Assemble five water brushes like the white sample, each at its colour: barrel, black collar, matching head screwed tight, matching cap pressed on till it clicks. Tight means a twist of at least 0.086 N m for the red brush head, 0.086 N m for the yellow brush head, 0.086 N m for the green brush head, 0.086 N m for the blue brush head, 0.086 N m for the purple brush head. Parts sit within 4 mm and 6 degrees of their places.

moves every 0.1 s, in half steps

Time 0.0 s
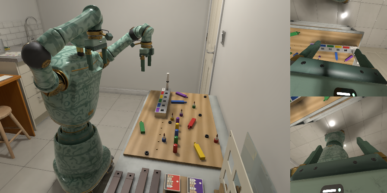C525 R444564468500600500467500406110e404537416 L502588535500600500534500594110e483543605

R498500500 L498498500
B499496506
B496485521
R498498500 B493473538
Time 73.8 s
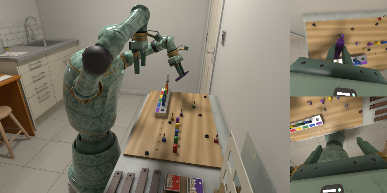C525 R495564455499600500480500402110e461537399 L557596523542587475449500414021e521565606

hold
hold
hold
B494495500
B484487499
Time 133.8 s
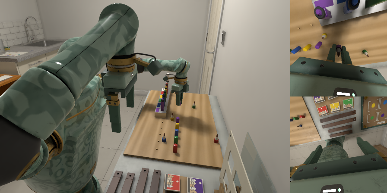C525 R486564353499600500481500402110e454537296 L546623485501600500560500580018e489579530

L430434504500472502500
L424448504500468502500
L426464504498470502500
L434480504498474502500
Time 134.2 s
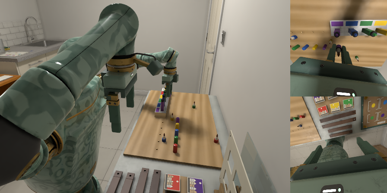C525 R486564353499600500481500402110e454537296 L531611486501600500541500591018e481577535

L454500503500482502500
L472514502500488502500
L486512499
hold
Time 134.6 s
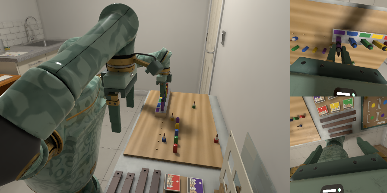C525 R486564353499600500481500402110e454537296 L524612486500600500532500595018e476579537

hold
hold
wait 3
L500502500
L502508502502500500500
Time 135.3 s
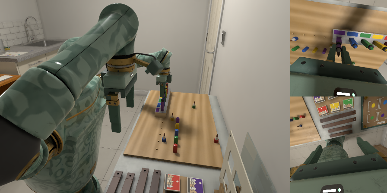C525 R486564353500600500481500402110e454537296 L524612486500600500532500595018e476579537

L500512502
L500516500
L500516500
L500512500
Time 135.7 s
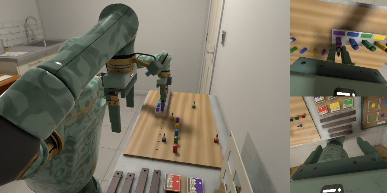C525 R486564353499600500481500402110e454537296 L524616486500600500533500595018e476580537

L498506500
L498504500500506500500
L500504500500544500500
L500504500500584500500
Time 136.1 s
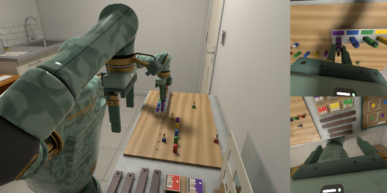C525 R486564353500600500481500402110e454537296 L524616486500600500553499585018e476580537

L500504500500602500500
L500504500500606500500
L500504500502606500500
L498504500502606500500
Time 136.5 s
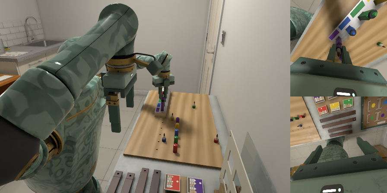C525 R486564353500600500481500402110e454537296 L524616486500600500595500533018e477581537

L498504502502606500500e498498502
L500504502500606500500
L500504500500606500500
L500504500502608498500
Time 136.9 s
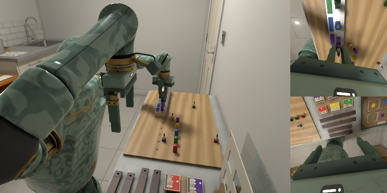C525 R486564353500600500481500402110e454537296 L524616486500600500585500447018e476581537

L500504500502606498500
L500504500500606500500
L498504500500606500500
L498504500500608500500
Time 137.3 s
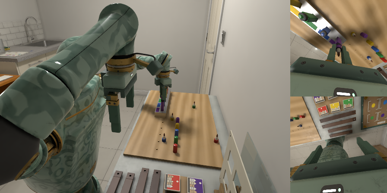C525 R486564353500600500481500402110e454537296 L524616486500600500521500402018e477582537

L500504500500606500500
L500504500500606500500
L498504500500606500500
L498504500500606500500e498500502
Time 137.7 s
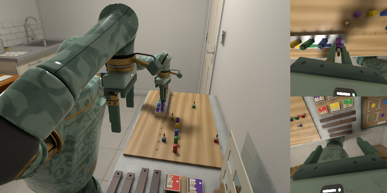C525 R486564353500600500481500402110e454537296 L524616486500600499445499416018e477583537

L498504500502606500500
L500504500500606500500
L500504502500608500500
L500504502500598500500
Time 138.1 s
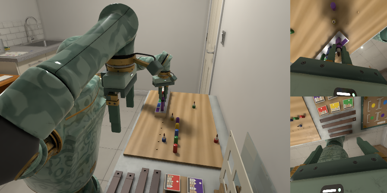C525 R486564353500600500481500402110e454537296 L524616486499600500402499480018e477583537

L498504500500562498500
L498504500500524500500
hold
L500504500500500500500
hold
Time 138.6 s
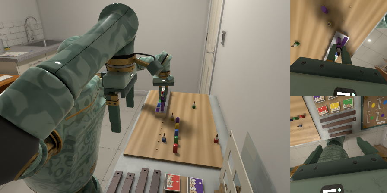C525 R486564353500600500481500402110e454537296 L524616486500600500400500498018e477584537

hold
L500504502500500500512
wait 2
L500504500
hold
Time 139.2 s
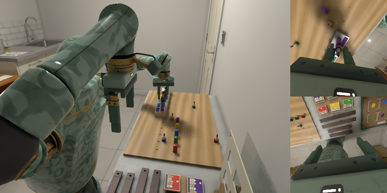C525 R486564353500600500481500402110e454537296 L524617486500600500400500498030e477584537

hold
L498498500500492500500
L498498500500454500500
L500498500500412500500
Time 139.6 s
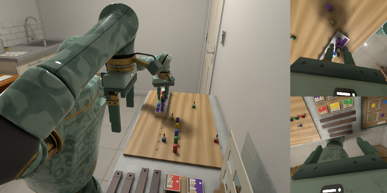C525 R486564353500600500481500402110e454537296 L524617486500600500403500475030e477584537

L500498500500394500500
L498500500500390500500
L498500500500390500500
L500498500498388500500
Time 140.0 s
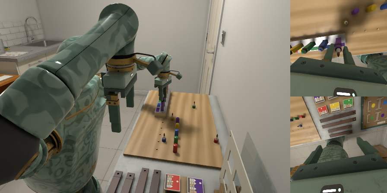C525 R486564353500600500481500402110e454537296 L524617486500600500454500411030e477583537

L500498500498388500500
L498498500500390500500
L498500500500390500500
L500498500500390500500
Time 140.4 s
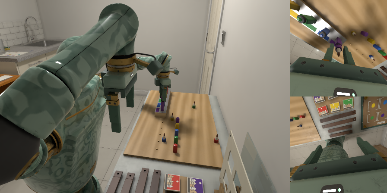C525 R486564353499600500481500402110e454537296 L524617486501600500535500406030e477583537

L500498500498390500500
L498498500498390500500
L498500500500390502500
L500500500500390502500
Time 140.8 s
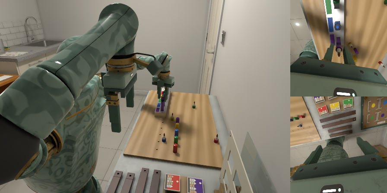C525 R486564353500600500481500402110e454537296 L524617486500600500588500453030e477582537

L500498500500390500500e498490502
L498498500500390500500
L498498500500390500500
L500500500498390500500
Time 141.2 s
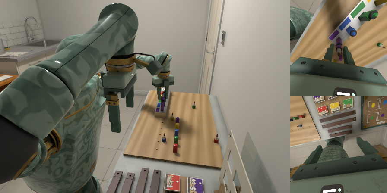C525 R486564353499600500481500402110e454536296 L524616486500600501590500543030e476581537

L500498500498388500500
L498498500500390500500
L498498500500390500500
L498498500498390500500
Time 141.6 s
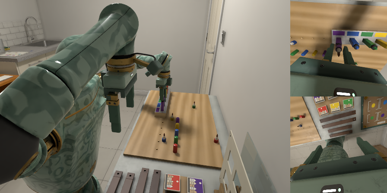C525 R486564353499600500481500402110e454536296 L524616486500600501529499596030e476580537

L498500500498388500500
L500498500498390500500
L500498498500390502500
L498498498500398502500
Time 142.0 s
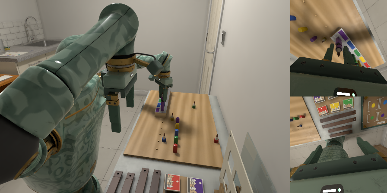C525 R486564353500600500481500402110e454536296 L524616486499600500449499586030e476580537

L498498500500434500500
hold
hold
L500500500
L500500500500500500483
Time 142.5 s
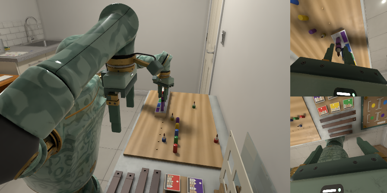C525 R486564353499600500481500402110e454536296 L524616486499600500434499575030e476580537

hold
hold
hold
L498498500500526500500
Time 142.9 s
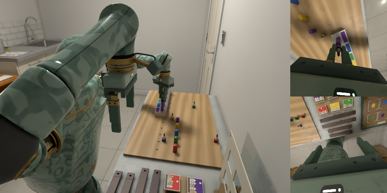C525 R486564353499600500481500402110e454536296 L524616486499600500433499575018e476580537

L498498500500570500500
Re500502500 L500500500500600498500e498496500
L500500500500608500500
L500498500500610500500
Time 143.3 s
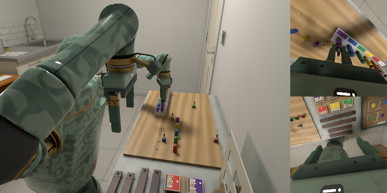C525 R486564353500600500481500402110e454537296 L524616486500600500482500598018e476579537

L498500500500610498500
L498500500500612498500
L500498500502610500500
L500500500502610500500
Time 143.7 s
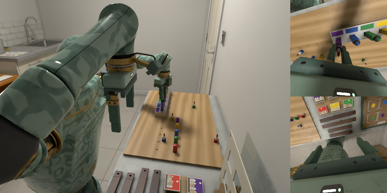C525 R486564353500600500481500402110e454537296 L524616486500600500569500573018e476580537

L500500500500610498500
L500500500500610498500
L500500500502610498500
L500500500502610498500
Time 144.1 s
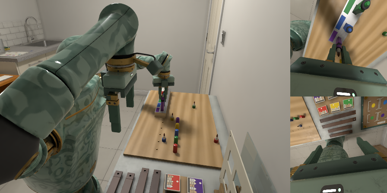C525 R486564353500600500481500402110e454537296 L524616486500600500600500498018e477581537

L500500500500610498500
L500500500500610498500
L500500500500610498500
L500500500500612498500
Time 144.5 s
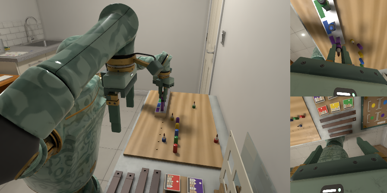C525 R486564353500600500481500402110e454537296 L524616486500600500566500425018e477582537

L500500500500610500500e500496502
L498500500500610500500
L498500500500610498500
L498500500500612498500
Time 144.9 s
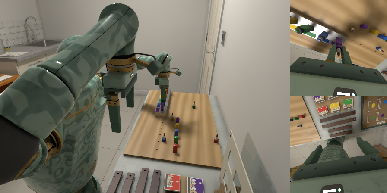C525 R486564353499600500481500402110e454537296 L524617486500600500499500400018e477582537

L500500500500610500500
L500500500502612500500
L500500500500610498500
L500500500500610498500
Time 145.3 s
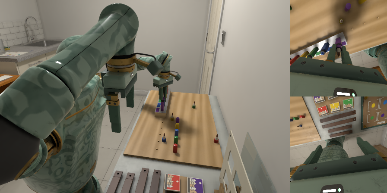C525 R486564353499600500481500402110e454537296 L524617486500600500419499442018e477583537

L500500500500610498500
L500500500500586500500
L500500500500542500500
hold
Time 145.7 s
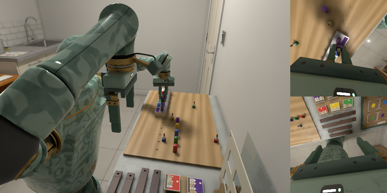C525 R486564353500600500481500402110e454537296 L524617486499600499400499498018e478584537

hold
L498498500500500498512
hold
hold
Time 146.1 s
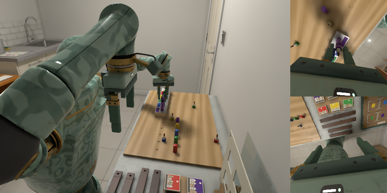C525 R486564353499600500481500402110e454537296 L524616486500600499400500498030e477584537

L500500500
L500500500500492500500
L500500500500454500500
L498498500500412500500
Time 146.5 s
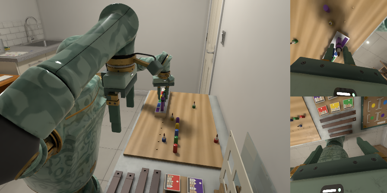C525 R486564353499600500481500402110e454537296 L524617486500600500401500484030e477584537

L498498500500392500500
L498500500500390502500
L500498500498388500500
L500498500500390500500
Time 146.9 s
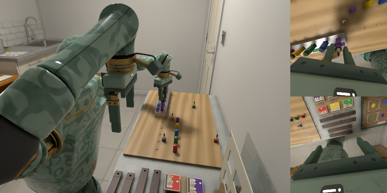C525 R486564353500600500481500402110e454537296 L524617486500600500436500423030e477584537

L500498500500390500500
L500500500500390500500
Re500502500 L498500500500390500500e494490502
L498500500498390500500
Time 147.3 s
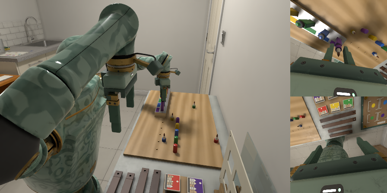C525 R486564353499600500481500402110e454537296 L524617486500600500525500403030e477582537

L500498500498390500500
L498498500500390500500
L498498500500390500500
L500500500500388500500
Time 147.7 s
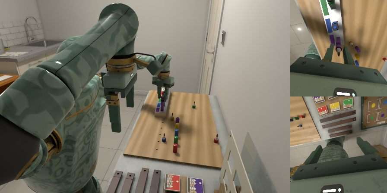C525 R486564353500600500481500402110e454537296 L524617486501600500588499453030e476582537

L500500500500390502500
L498498500498390502500
L498498500498390500500
L498500500500390500500
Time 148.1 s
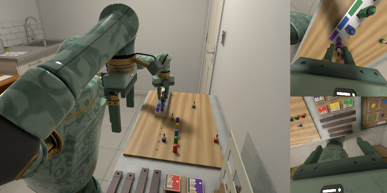C525 R486564353499600500481500402110e454537296 L524617486500600500594500534030e476581537

L500500500500390500500
L500498500500388500500
L498498500500388500500
L498498500498390500500
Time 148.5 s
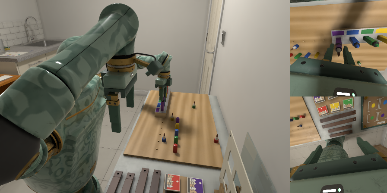C525 R486564353499600500481500402110e454537296 L524617486500600501538499592030e476581537

L500500500498390500500e498492502
L500500500500390500500
L498498500500390500500
L498498500498396500500
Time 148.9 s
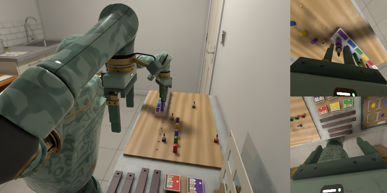C525 R486564353499600500481500402110e454537296 L524617486500600501467499595030e476579537

L498500500498434500500
hold
L500498500500498500500
hold
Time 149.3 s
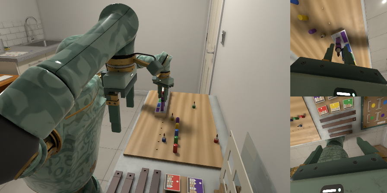C525 R486564353499600500481500402110e454537296 L524617486500600500433500575030e476579537

L500498500500500500483
hold
hold
hold
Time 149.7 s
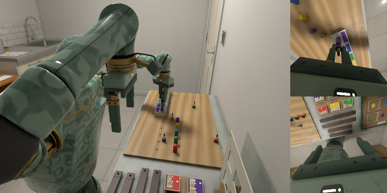C525 R486564353499600500481500402110e454537296 L524617486500600500433500574018e476579537

L498500500500526500500
L498500500500570500500
L498500500500600500500
L498500500502608500500
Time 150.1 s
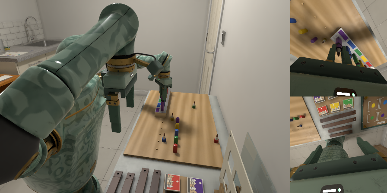C525 R486564353499600500481500402110e454537296 L524617486500600500472500596018e476580538

L498500500502610500500
L500500500502610500500
L500500500502610500500
L500500500500610500500
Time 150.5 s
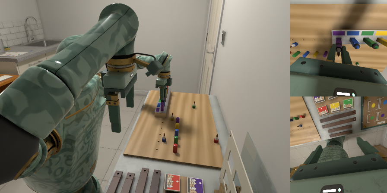C525 R486564353500600500481500402110e454537296 L524617486500600500552500586018e477581537

Re500502500 L500500500500612498500e496498502
L500500500500610498500
L500500500502610498500
L500500500502610498500
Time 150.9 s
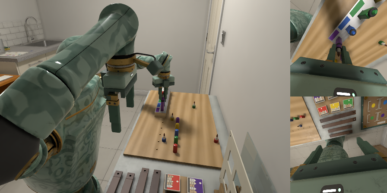C525 R486564353500600500481500402110e454537296 L524617486500600500596500529018e477581537

L500500502500610498500
L500500502500610498500
L500500500502610498500
L500500500502612498500
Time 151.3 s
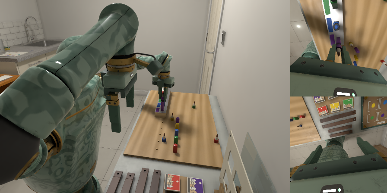C525 R486564353500600500481500402110e454537296 L524617486500600500580500440018e477582537

L500500500500612498500
L500500500500612500500
L500500500500610500500
L498500500500610498500
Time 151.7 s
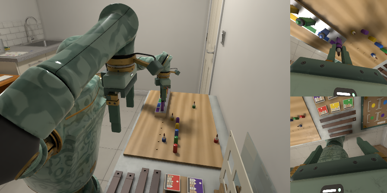C525 R486564353500600500481500402110e454537296 L524617486500600500519500402018e477583537

L498500500500610498500e496498504
L500500500500610500500
L500500500500610500500
L500500500500608498500
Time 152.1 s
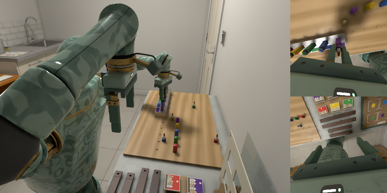C525 R486564353499600500481500402110e454537296 L524617486499600500432499427018e477583537

L498500500500610498500
L500500500502612498500
L500500500502586500500
L500500500500540500500
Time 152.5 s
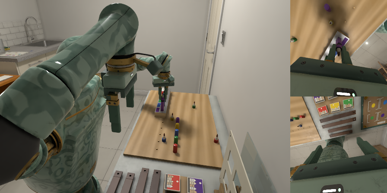C525 R486564353500600500481500402110e454537296 L524617486500600500400500493018e478584537

hold
hold
L500500500500500500512
hold
